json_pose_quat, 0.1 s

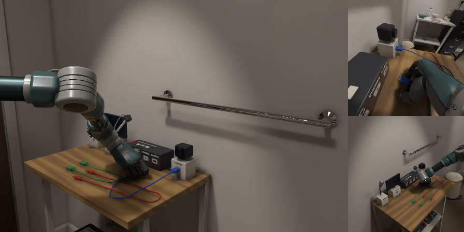R 579 -393 5, 45 -15 -88, -31 -95 0, 14, tips 18 26 107, 18 67 107, 7 43 74, -9 40 66, -21 39 60. Base. Camera -181 -1005 441, 83 52 -22, 53 -85 1
{"arm": {"position": [0.579, -0.393, 0.005], "rotation": [0.039, 0.958, -0.151, 0.240], "gripper": 0.014, "thumb": [0.018, 0.026, 0.107], "index": [0.018, 0.067, 0.107], "middle": [0.007, 0.043, 0.074], "ring": [-0.009, 0.040, 0.066], "little": [-0.021, 0.039, 0.060]}, "base": [0.000, 0.000, 0.000]}

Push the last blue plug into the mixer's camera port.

{"arm": {"position": [0.579, -0.393, -0.003], "index": [0.017, 0.068, 0.107], "middle": [0.007, 0.044, 0.073], "ring": [-0.010, 0.040, 0.066]}}
